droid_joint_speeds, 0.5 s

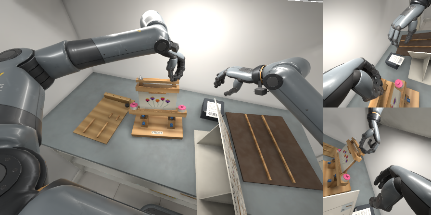R joints 41 52 -32 108 73 -56 -5, 624 -94 298, 15 21 -97, 58 77 26, 34, tips 17 22 123, 26 72 125, 6 73 125, -15 72 121. L joints 71 64 -59 108 81 -67 34, 605 111 327, -18 -4 -98, -87 46 14, 18, tips 17 -30 123, 25 -65 125, 6 -64 124, -13 -41 62. Torso joints 693. Base. Head 17 49. Camera 124 24 684, 63 19 -75, 29 -96 0

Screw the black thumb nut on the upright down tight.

[0.00, 0.00, 0.00, 0.01, -0.01, 0.00, 0.01, 0.64, 0.000, 0.000, 0.000, 0.000, 0.000, 0.000, 0.000, 0.000, 0.000, 0.000, 0.000, 0.000, -0.06, -0.31, 0.33, -0.71, 0.94, -0.38, -2.05, 0.97, 0.000, -0.003, -0.002, 0.000, 0.002, -0.001, 0.000, 0.002, -0.002, 0.000, -0.002, -0.007, 0.000, 0.000, 0.000, 0.000, 0.00, 0.00]
